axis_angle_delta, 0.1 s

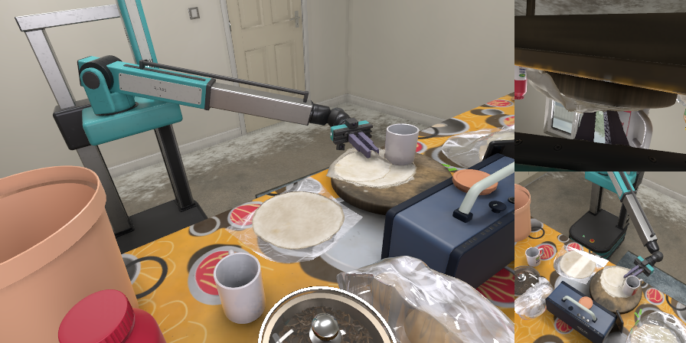R 749 616 805, 95 -32 -6, 32 95 0, 14. Camera 1330 -21 1246, -79 35 -50, 47 87 -12

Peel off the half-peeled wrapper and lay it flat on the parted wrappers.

position: 0.2 0.0 0.0; rotation: 0.01 0.11 0.99 0.3
